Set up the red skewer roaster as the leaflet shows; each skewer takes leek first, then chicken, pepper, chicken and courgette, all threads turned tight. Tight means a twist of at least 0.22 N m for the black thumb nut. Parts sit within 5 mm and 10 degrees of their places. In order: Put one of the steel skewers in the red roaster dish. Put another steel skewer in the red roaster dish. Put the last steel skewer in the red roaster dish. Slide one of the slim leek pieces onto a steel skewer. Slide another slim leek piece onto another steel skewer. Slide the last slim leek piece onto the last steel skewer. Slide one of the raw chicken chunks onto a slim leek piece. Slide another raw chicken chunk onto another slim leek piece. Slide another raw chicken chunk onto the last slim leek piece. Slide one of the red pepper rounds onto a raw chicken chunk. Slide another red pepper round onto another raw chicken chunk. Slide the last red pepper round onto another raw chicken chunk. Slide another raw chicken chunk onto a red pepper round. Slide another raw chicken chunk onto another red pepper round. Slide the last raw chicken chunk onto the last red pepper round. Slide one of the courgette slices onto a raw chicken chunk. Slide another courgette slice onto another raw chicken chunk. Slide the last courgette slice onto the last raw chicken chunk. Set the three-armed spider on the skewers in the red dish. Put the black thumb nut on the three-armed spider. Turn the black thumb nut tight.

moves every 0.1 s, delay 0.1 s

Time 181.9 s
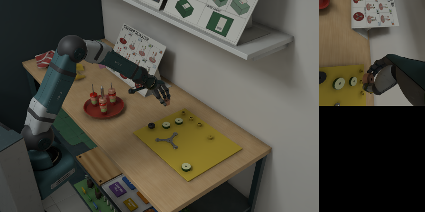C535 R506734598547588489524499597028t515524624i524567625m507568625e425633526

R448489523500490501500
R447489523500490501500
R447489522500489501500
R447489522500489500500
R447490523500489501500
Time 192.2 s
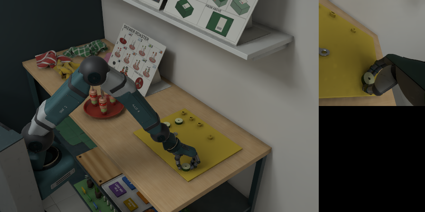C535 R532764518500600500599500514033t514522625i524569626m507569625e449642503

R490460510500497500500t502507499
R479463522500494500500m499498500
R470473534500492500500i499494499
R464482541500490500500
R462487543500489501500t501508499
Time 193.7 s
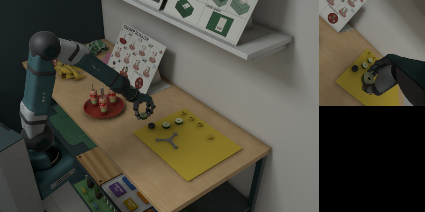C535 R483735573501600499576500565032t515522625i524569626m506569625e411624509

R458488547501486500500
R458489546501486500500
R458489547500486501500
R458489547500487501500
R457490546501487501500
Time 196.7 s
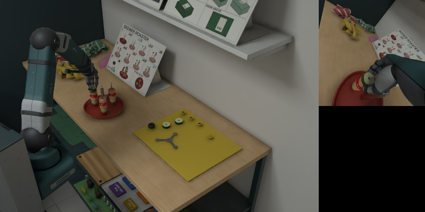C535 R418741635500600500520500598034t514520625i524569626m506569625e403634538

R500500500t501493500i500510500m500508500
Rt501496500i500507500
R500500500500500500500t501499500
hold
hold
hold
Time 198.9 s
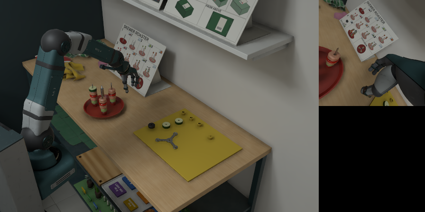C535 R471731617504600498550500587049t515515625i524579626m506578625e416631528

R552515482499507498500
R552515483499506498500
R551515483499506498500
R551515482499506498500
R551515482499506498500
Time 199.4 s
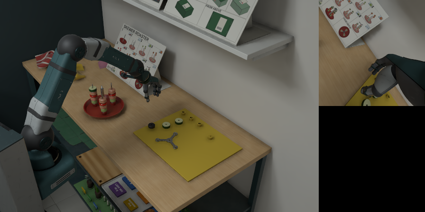C535 R500739607506600495562500579049t515515625i524579626m506578625e430639532

R551515482499506498500
R550516483499505498500
R546521485499504498500
R539526487499504498500
R525527491
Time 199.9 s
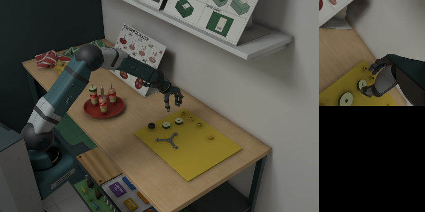C535 R523748600508599492568500573049t515515625i524579626m506578625e442647534

R512524495500501499500
R505514497
hold
R500501500
hold
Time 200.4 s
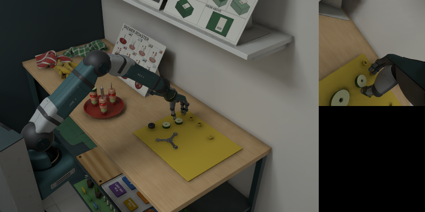C535 R528756598509599492569500572049t515515625i524579626m506578625e448654535

hold
hold
R500510500
R500520500
R500523501
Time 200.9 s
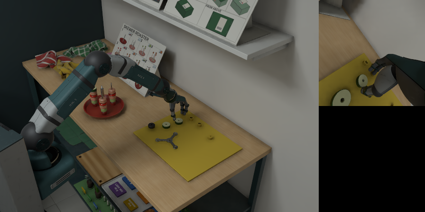C535 R528761598509599492569500572049t515515625i524579626m506578625e449656536

R501519501
R500511500
R500504499
hold
Rt500507500i500494500m500495500
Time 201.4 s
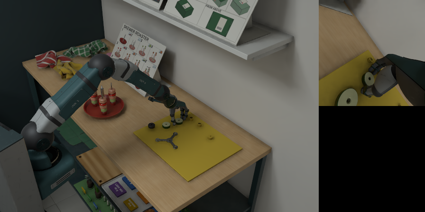C535 R528766598509599492569500572049t515515625i524579626m506578625e451659537

hold
Rt500507500i500493500m500495500
Rt500506500i500493500m500495500
Rt500506500i500493500m500495500
Rt500500499i500497499m500498500
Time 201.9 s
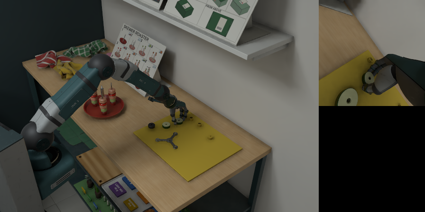C535 R528766598509599492569500572034t515522625i524571626m506571626e451659537

Rt500506498i499496498m500499499
Rt501508498i499496499m500499499
R500500500
Rm500498499
hold
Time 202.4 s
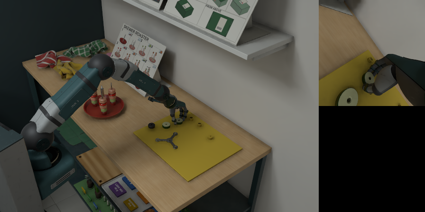C535 R528766598509599492569500572032t515523624i524570626m506571625e451659537

Rt501506499
hold
R500499500
R500492500
R499482500
R495468501
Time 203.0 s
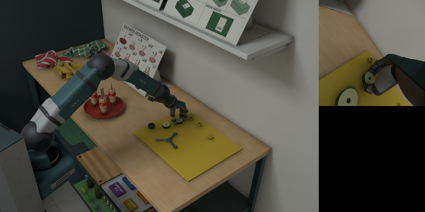C535 R528764598509599492569500572032t515523624i524570626m506570625e450657537

R489459504500498500500
R475460508500496500500
R461467512500494500500
R452474515500493500500
R449478517499492501500
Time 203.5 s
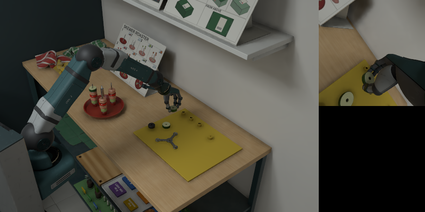C535 R518747601510599493565499576032t515523624i524570626m506570625e440646534

R448481518499491501500
R447482518500491501500
R446481518500491500500
R446481518500490500500
R445481518499490501500
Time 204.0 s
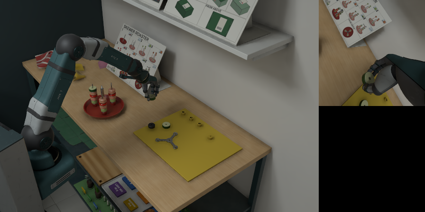C535 R491736610511599494553499585032t515523624i524570626m506570625e425636531

R446482518499490501500
R446483520500489501500
R446484523500489500500
R448488528500489501500
R451492533500489501500
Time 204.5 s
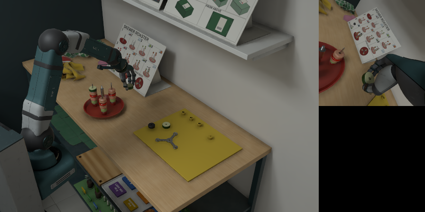C535 R464727619512599496535500594032t515523624i524570626m506570625e413630527

R456498537500490501500
R461503537500491500500
R472511528500493500500
R482515518501496500500
R491511508
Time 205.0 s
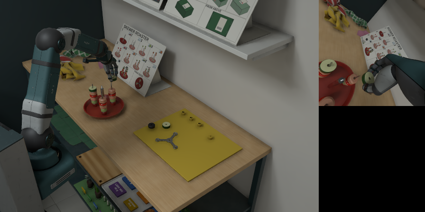C535 R444727636512599497519500598032t515523624i524570626m506570625e409633535

hold
hold
hold
R498502500
R498505500t499506499m500499500
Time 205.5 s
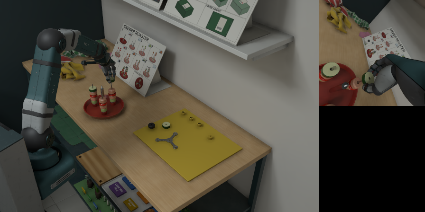C535 R442730638512599498518499598032t515523624i524570626m506570625e409634537

R499509499
R499512499
R500516500
R500519500
R500518500
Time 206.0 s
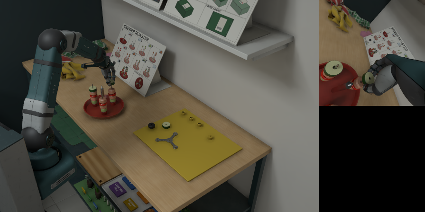C535 R441736638512599498517500598032t514523624i524570626m506571625e410636540

R500514500t501504499i500497499
R500508500t500501500i500499500m500499500
Rt500499500i500501500m500501500
Rt500497500i500503500m500504500
Rt500495500i500505500m500506500
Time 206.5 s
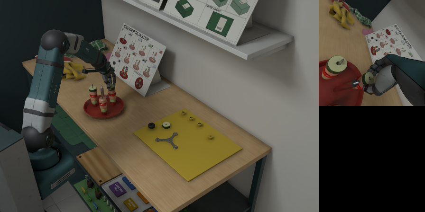C535 R441741638512599498517499598034t514522624i524571626m506571625e411637542

Rt501493500i500508500m500507500
Rt501495500i500506500m500504500
Ri500503500
hold
hold
hold
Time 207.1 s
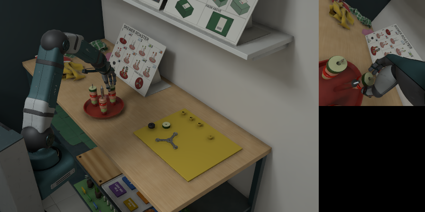C535 R441741638512599499517499598048t515515624i524578625m506579625e411637542

Ri500499499
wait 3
R500487500
R501474498
R506463492500502501500
R514463484500505501500
R524476473501509502500
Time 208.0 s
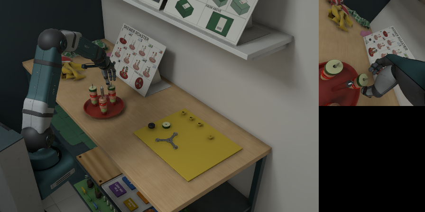C535 R443730636511599498520499598048t515515624i524578625m506579625e409632534

R531492464501513503500
R535503462501515504500
R537507463501515504500
R540511465501515503500
R542513469502516503500
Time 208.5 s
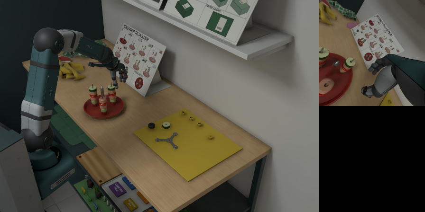C535 R457727620506600499540499592048t515515624i524578625m506579625e411629526

R544515473502516503500
R546516475502516503500
R547517476502516503500
R547517476502515503500
R546517477502515503500
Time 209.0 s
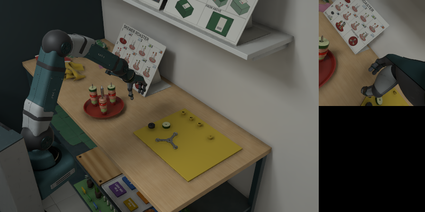C535 R481736605499600503567499574048t515515624i524578625m506579625e421632526

R546517477503515502500
R546517476503515502500
R545518476503514502500
R541522478503513502500
R535527482503511501500
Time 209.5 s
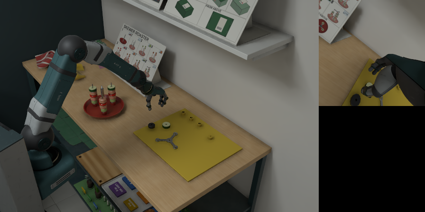C535 R504745594495600509584500554048t515515624i524578625m506579625e434638527

R523528488502507501500
R512525493
R504515496500501500500
R501506498
hold
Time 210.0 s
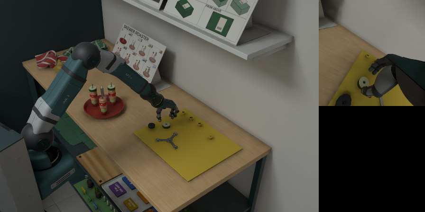C535 R512756590494599511589500546048t515515624i524578625m506579625e440644529

hold
R501510500
R502520500
R502524500
R501520500
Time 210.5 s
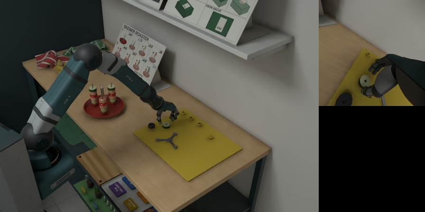C535 R513762590494599511589500546048t515515624i524578625m506579625e443647531

R500511500
hold
R500500500
Rt500505500i500495500m500495500
hold
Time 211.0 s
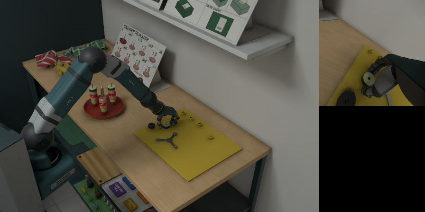C535 R513766590494599511589500546046t515516624i524577625m506577625e445649532

Rt500505500m500495500
Rt500504500i500496500m500495500
Rt500504500i500496500m500495500
Rt500504500m500495500
Rt500499500i500501500m500495500
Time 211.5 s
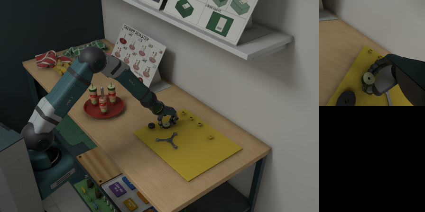C535 R513766590494599511589500546034t515521625i524571625m506570625e445649532

Rt500503499i499500500m500499499
Rt501506499i499498500m500499499
Rt501505499i500498500
Rt500503500m500498500
hold
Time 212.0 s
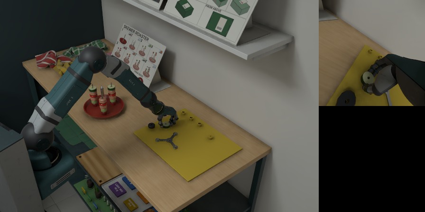C535 R513766590494599511589500546032t515523624i524571625m506569625e445649532

hold
R500491500t500504499i499497499m500498499
R499481500
R495467502500499500500
R489459505500498500500i500498500
